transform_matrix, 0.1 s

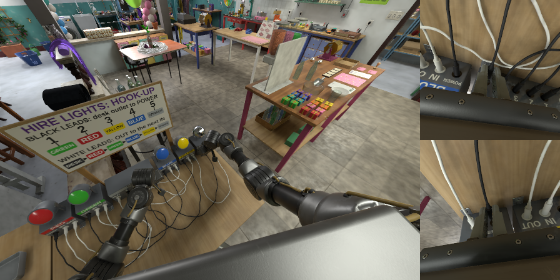R 645 -96 48, 31 14 -94, -41 91 0, 10. L 511 205 49, 35 7 -93, -42 90 -9, 10. Base. Camera 127 -16 769, 65 -14 -75, -21 -98 0
right matrix: -0.857 -0.409 0.313 0.645 -0.383 0.913 0.141 -0.096 -0.344 0.001 -0.939 0.048; gripper: 0.010
left matrix: -0.840 -0.417 0.348 0.511 -0.419 0.905 0.071 0.205 -0.344 -0.086 -0.935 0.049; gripper: 0.010
base: 0.000 0.000 0.000

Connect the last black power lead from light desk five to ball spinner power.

right matrix: -0.857 -0.409 0.312 0.651 -0.386 0.912 0.135 -0.092 -0.340 -0.005 -0.940 0.049; gripper: 0.000
left matrix: -0.842 -0.413 0.347 0.516 -0.417 0.906 0.066 0.206 -0.342 -0.089 -0.936 0.049; gripper: 0.000
